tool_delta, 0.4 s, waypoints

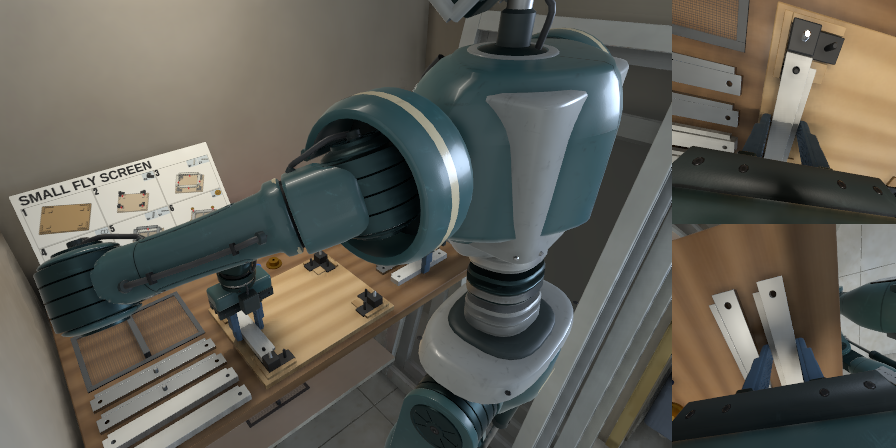R 173 644 813, 1 100 0, 61 0 -79, 33. L -199 629 604, 0 100 0, 79 0 61, 37. Base. Camera 1479, -2 54 84, 100 4 0

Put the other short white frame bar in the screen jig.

R500500492500500500490 L500499495500500500511
